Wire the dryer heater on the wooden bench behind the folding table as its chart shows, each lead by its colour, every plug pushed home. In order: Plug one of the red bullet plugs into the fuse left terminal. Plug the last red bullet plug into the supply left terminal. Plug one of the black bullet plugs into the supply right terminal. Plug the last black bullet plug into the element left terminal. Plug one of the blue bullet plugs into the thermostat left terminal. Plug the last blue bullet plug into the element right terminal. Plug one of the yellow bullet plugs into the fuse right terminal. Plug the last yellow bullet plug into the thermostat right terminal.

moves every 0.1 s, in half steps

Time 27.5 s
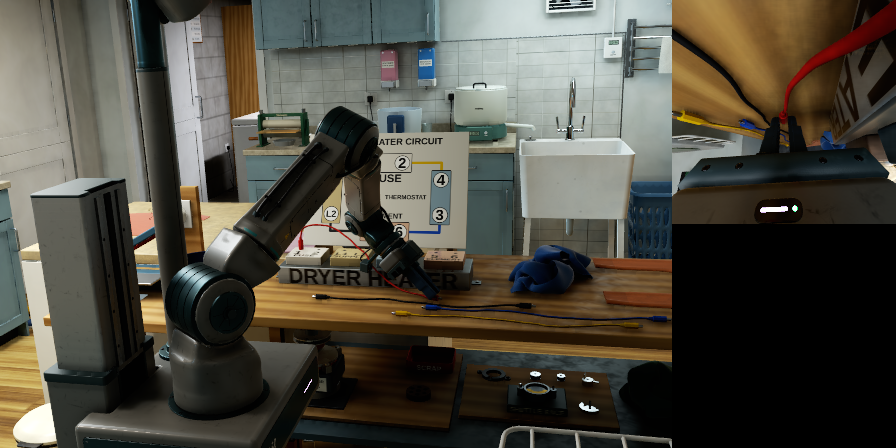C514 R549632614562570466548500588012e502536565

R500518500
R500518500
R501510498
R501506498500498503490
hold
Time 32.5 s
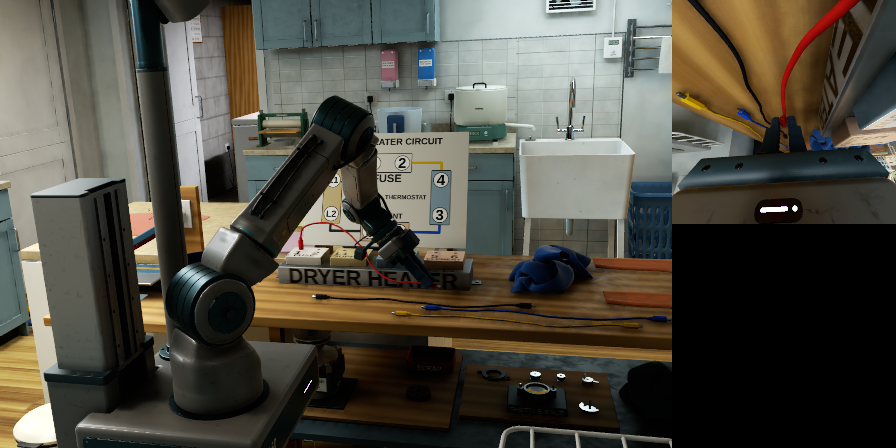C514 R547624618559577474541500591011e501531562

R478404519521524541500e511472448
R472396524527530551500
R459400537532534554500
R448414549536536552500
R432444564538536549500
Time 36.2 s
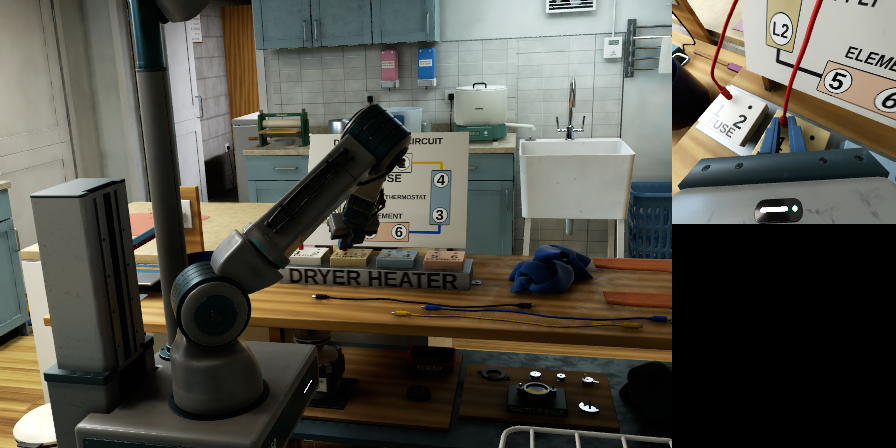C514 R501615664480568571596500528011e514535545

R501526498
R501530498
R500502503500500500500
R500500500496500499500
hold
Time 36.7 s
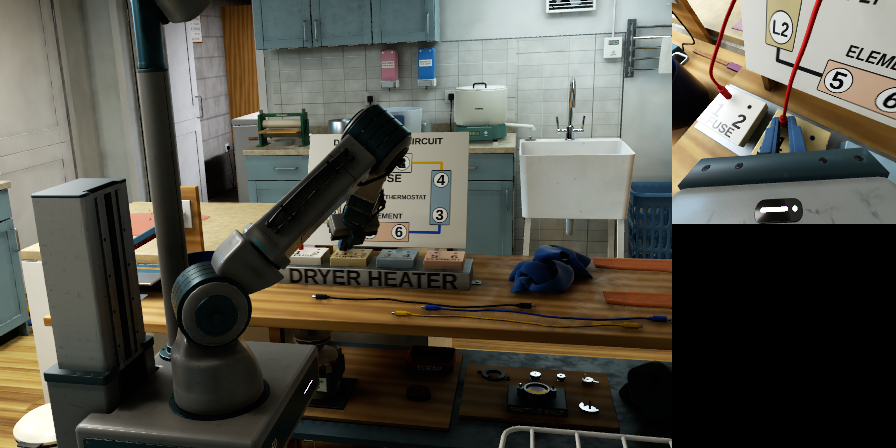C514 R501615664480569570596500528011e514535545

hold
hold
hold
R500498497497500500500
R500496497
hold
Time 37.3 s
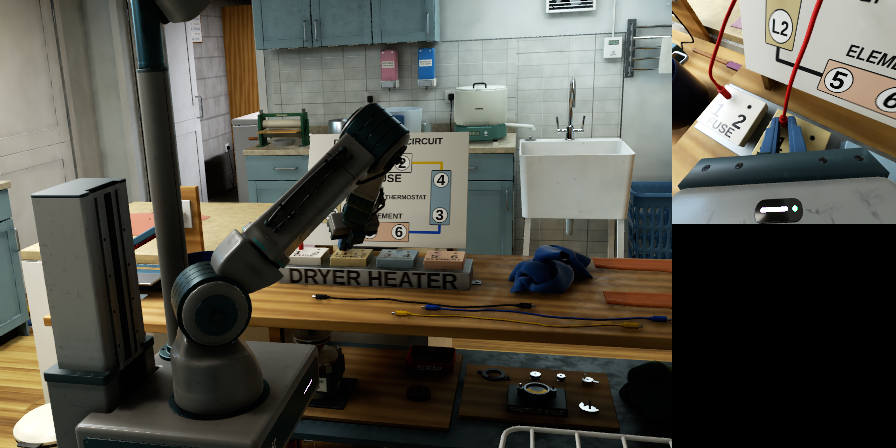C514 R501615664480569569596500528011e514534545

hold
R500498497
hold
hold
hold
R500500500
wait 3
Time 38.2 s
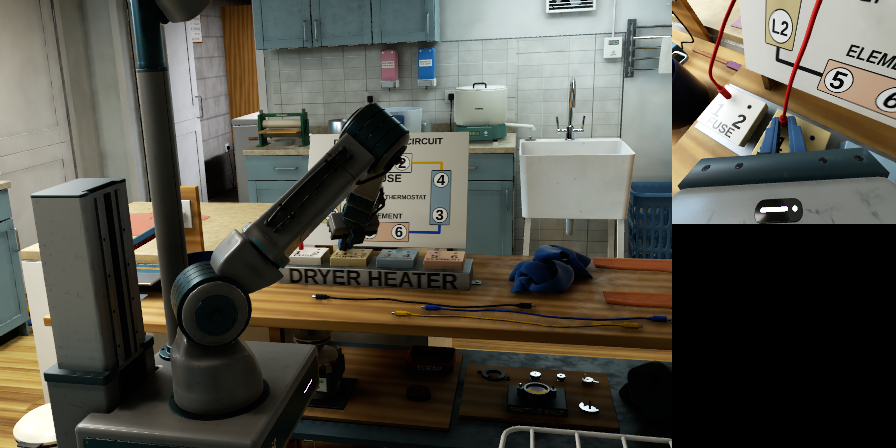C514 R501615664480569569596500528011e514534545

R500500500500500500512
hold
hold
hold
R500498497
R502494491
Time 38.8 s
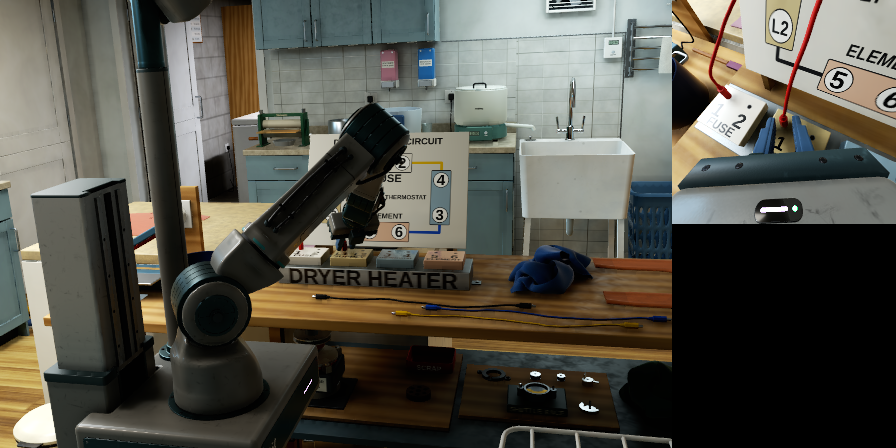C514 R501615664480569569596500528023e514534545

R504490485
R506484479500502500500
R507480475498504499500
R507476468492510497500
R506472462485520496500
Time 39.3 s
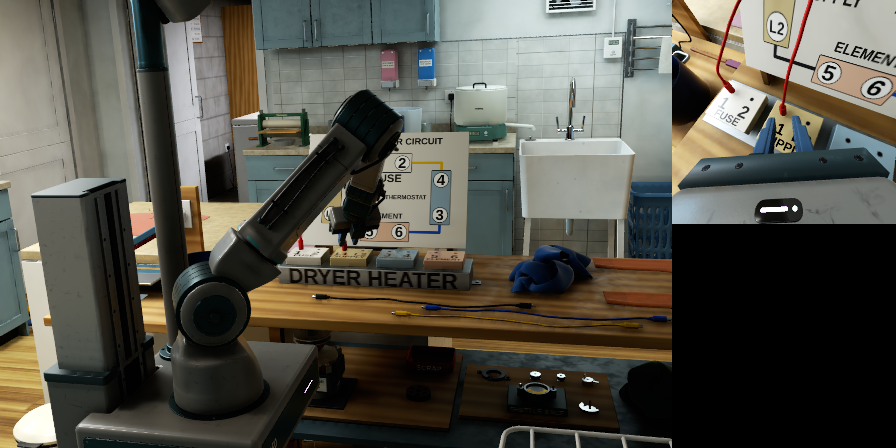C514 R503611658483571568597500524023e511528540

R503468457475532496500
R499466454467540497500
R495464454463550499500
R491460453459556501503
R485458454458558506500
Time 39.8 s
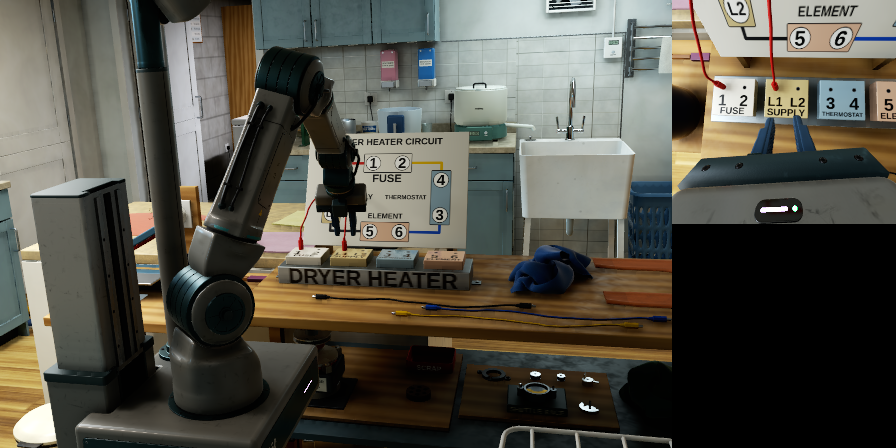C514 R502602646506588546599501485026e480508543

R481460455457558510500
R477464457458558516500
R470468460460558520500
R465478456462558524500
R465492456464556528500
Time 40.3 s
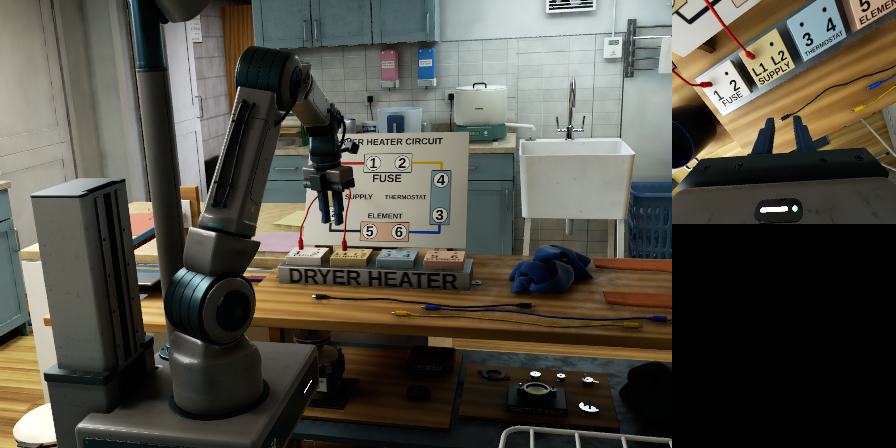C514 R494593633503600504574501432026e471507548

R469514459469556531500
R475536466472556534503
R481550475477558537500
R486556485481558541500
R491558488486556542500
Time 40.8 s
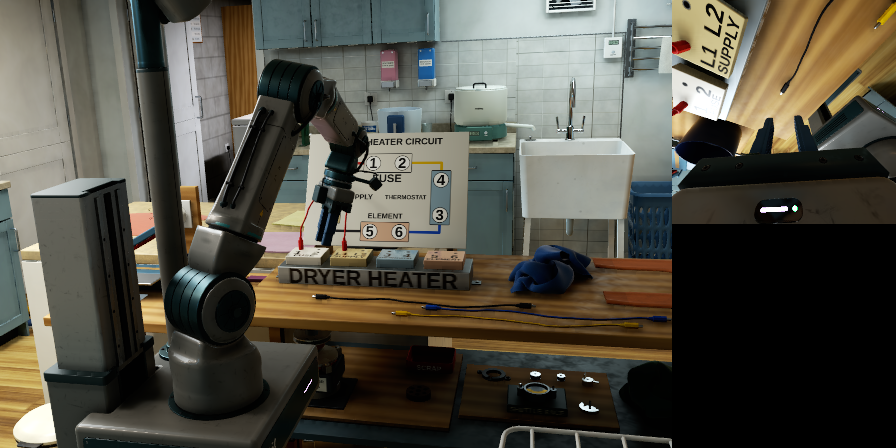C514 R488604626467594490529500404029e480513555

R494558491490556543500
R493556492495556544500
R493552492499552542500
R495544494502544534500
R496538495503536525500
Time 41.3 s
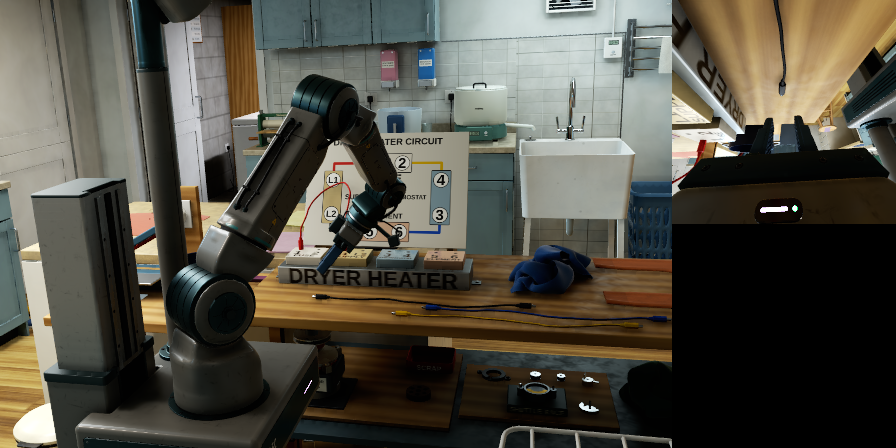C514 R487617625436576511483500401029e494521554

R496530495504526518500
R498526496503516512500
R500518497
R500514500
R500512500
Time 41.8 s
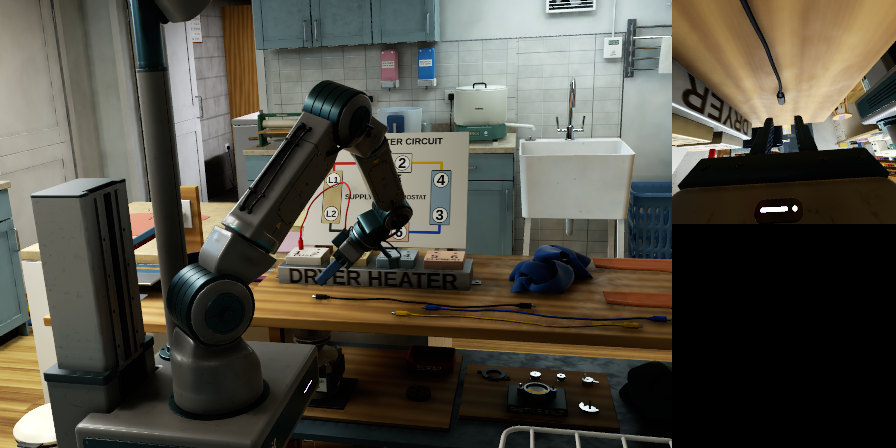C514 R486623624432570519473500404029e499524552

R500510500
R500508500
R498506499
hold
R500502500
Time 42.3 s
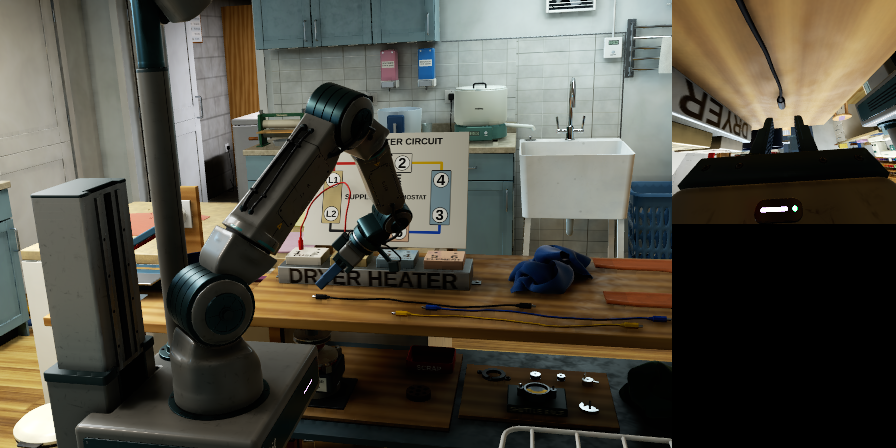C514 R486625624432571519473500404029e500525553

hold
hold
R496514502500498500497
R495528504501496498500
R495532504
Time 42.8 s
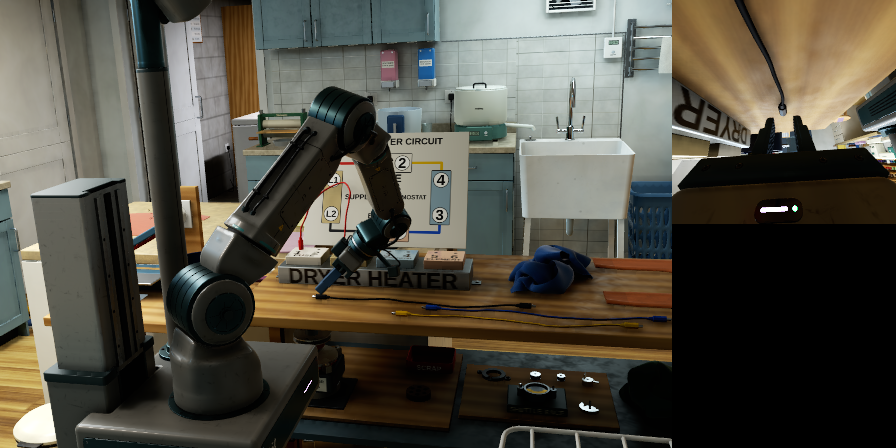C514 R486629625432571518475500403026e501526554

R497526500
R500520500
R500516500
R500510500
R501506498500500500474
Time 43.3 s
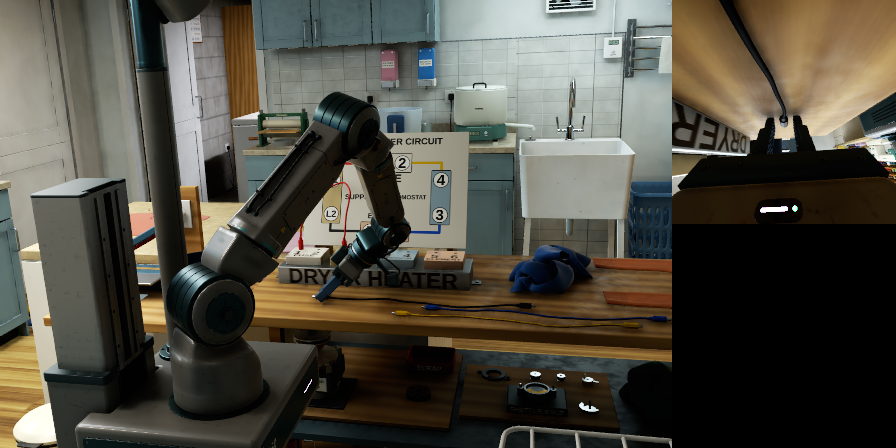C514 R485633625432571518475500403026e503529556

hold
R500506500
hold
hold
hold
